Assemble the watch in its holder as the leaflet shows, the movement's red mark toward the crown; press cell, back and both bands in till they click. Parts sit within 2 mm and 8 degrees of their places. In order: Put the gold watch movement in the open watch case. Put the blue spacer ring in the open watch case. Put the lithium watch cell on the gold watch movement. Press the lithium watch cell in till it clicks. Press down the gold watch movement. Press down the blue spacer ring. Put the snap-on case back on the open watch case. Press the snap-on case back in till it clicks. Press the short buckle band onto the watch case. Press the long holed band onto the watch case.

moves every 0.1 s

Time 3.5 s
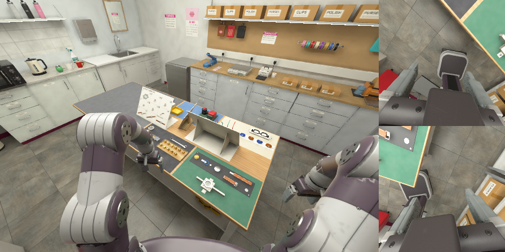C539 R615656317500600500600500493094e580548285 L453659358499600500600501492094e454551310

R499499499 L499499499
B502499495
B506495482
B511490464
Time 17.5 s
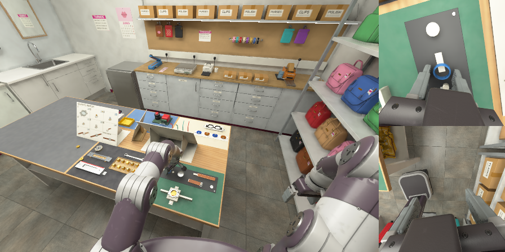C539 R615656317500600500600500493094e580548284 L465711390472595510564511576046e471605339

L499499499500500499460
L499500499500500500465
hold
hold
hold
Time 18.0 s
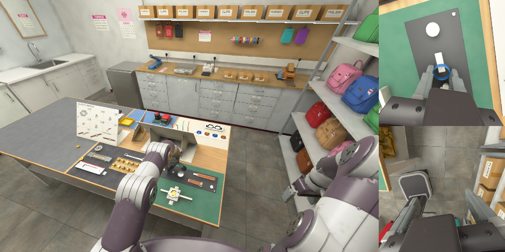C539 R615656317500600500600500493094e580548284 L465711390472595510564511576035e471605339

L499491499
L500483497
L502477489499500498500
L506478478497500496500
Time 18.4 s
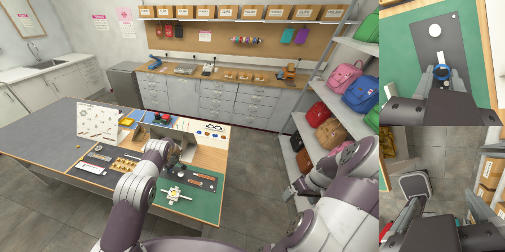C539 R615656317500600500600500493094e580547284 L465706388473596510564510576035e471599337

L510485464495499494500
L513493454494499492500
L515498448494499491500
L515499447494499492500
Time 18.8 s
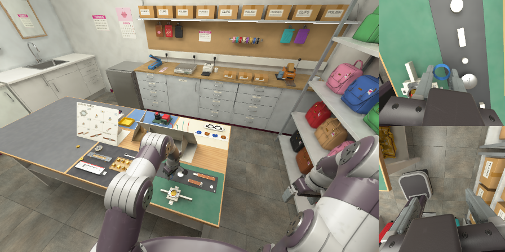C539 R615656317500600500600500493094e580548285 L471702371483598504565509576035e472587333

L514500449494499492500
L513500453493500491500
L510501465494500492500
Re500501500 L506503478495499493500e498498504
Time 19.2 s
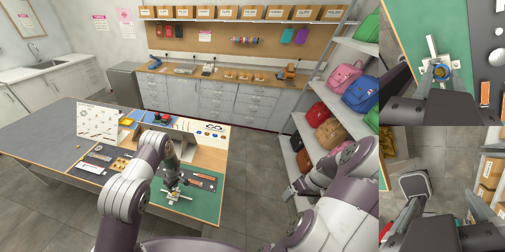C539 R615656317500600500600500493094e580548285 L476702353494600496565507575035e473582329

L503506488
L501508495498500498500
L500506498
hold
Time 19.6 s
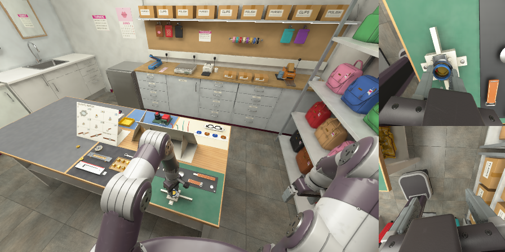C539 R615656317500600500600500493094e580548284 L478705350498600492565508575035e472583331

hold
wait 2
L499499499
hold
hold
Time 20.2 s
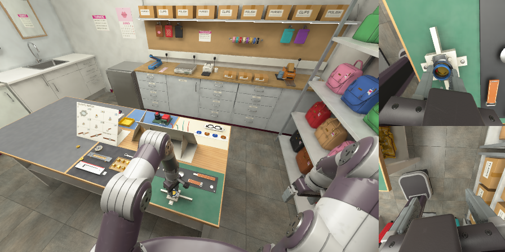C539 R615656317500600500600500493094e580548284 L477705350498600492565508575035e472583331

L499501499
L499503499
L499503500501500500500
L499501501502500499500
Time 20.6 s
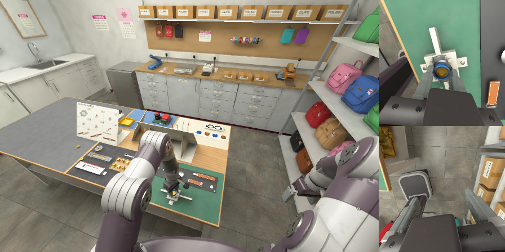C539 R615656317500600500600500493094e580548284 L477707350498600493565507575035e472584331

L499500500505500498500
L499500499507500498500
L499500499505500499500
hold
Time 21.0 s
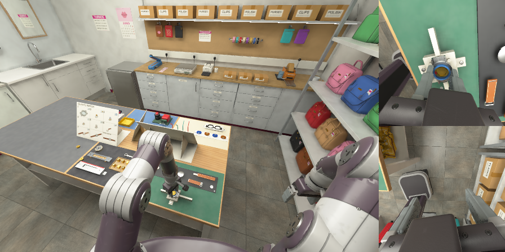C539 R615656317500600500600500493094e580548285 L478707350500600500565500576035e472583331

hold
hold
hold
L499500498
L500501498501500500512
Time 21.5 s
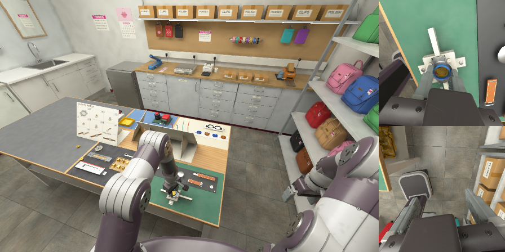C539 R615656317500600500600500493094e580548284 L477707350500600500565500576035e472583330

hold
hold
hold
hold
hold
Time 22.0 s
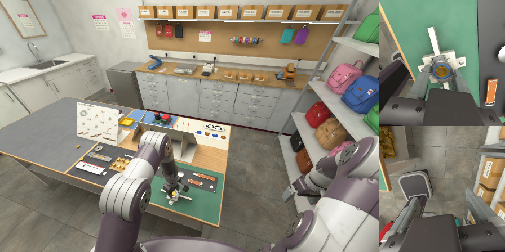C539 R615656317500600500600500493094e580548284 L478707350500600500565500576047e472584330

L501492500
L505485500
L517484503
L532488507500500500490
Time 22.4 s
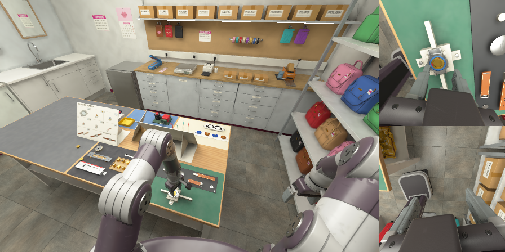C539 R615656317500600500600500493094e580548285 L483702351500600501565500576047e475580329

L544494510
L550498510
L552500511
L552500511
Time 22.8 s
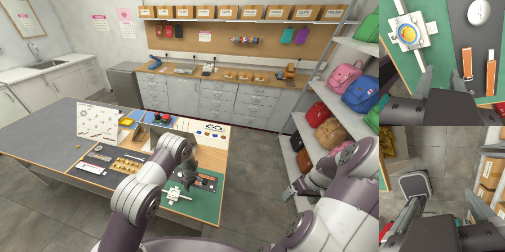C539 R615656317500600500600500493094e580548284 L504702356499600500565501576037e487583326

L552500511
L552500511
L552500511
L549500510
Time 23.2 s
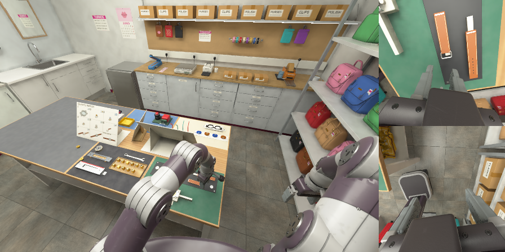C539 R615656317500600500600500493094e579548284 L523702360499600500565501576037e498591324

L538503507
L525506505
L512510502
L504511501
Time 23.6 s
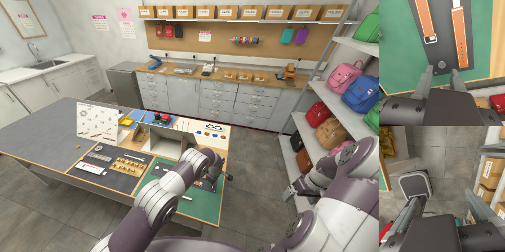C539 R614656317500600500600500493094e579548284 L535705363499600500565501576037e504599323

L500508499500500499500
hold
hold
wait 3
L498499500
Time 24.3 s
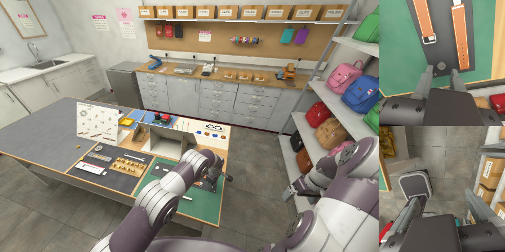C539 R615656317500600500600500493094e579548284 L536706363500600500565500576037e504601324

hold
hold
hold
L499505498500500500494
L499511498
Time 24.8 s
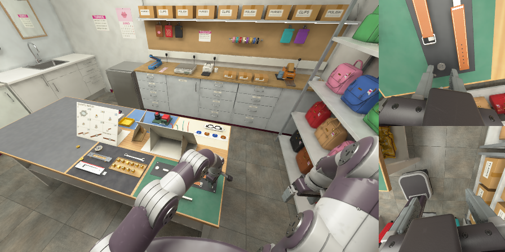C539 R615656317500600500600500493094e579548284 L536707363500600500565500576031e504602324

L499513498
L499511499
L499509499
L500507499
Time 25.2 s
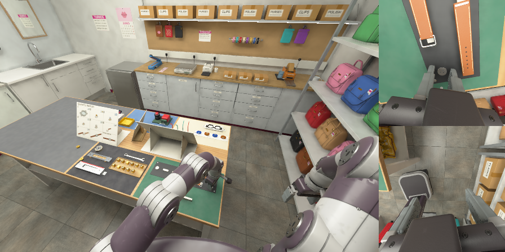C539 R615656317500600500600500493094e579548284 L535712362499600500565501576031e504607324

L500504499
L499501499
hold
hold
hold
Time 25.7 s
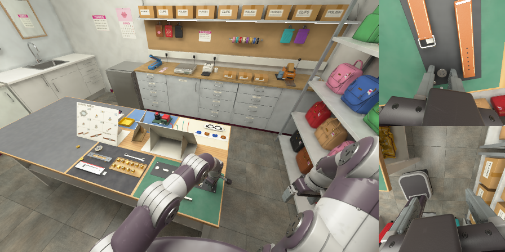C539 R615656317500600500600500493094e579548284 L536714362500600500565500576031e504608324

L499499499500500500485
hold
hold
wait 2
L499499499500500499496
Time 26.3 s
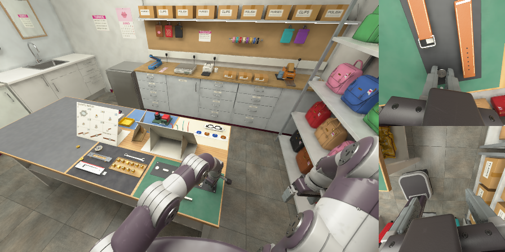C539 R615656317500600500600500493094e579548284 L536714362499600500565500576019e504608324

hold
L499499499500500500500
hold
hold
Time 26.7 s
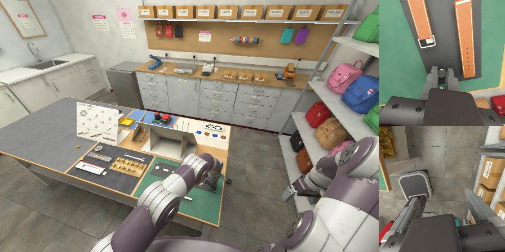C539 R615656317500600500600500493094e579548284 L536714362500600500565500576019e504608324

L499490499
L497480499
L488473497
L476474494
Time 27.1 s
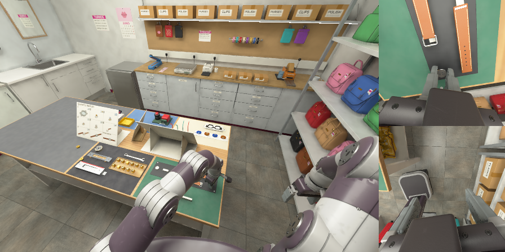C539 R615656317500600500600500493094e579548284 L534707362500600500565500576019e503600324

L462483491
L450493489
L444498488
L443499487
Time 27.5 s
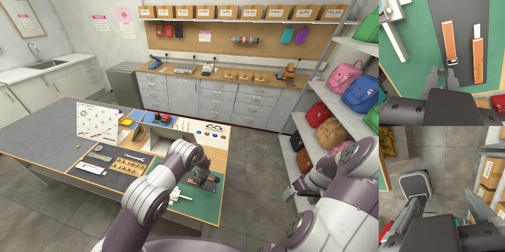C539 R615656317500600500600500493094e579548285 L518703359501600500565499576019e494588325

L443499486
L443499487
L443499487
L446500487
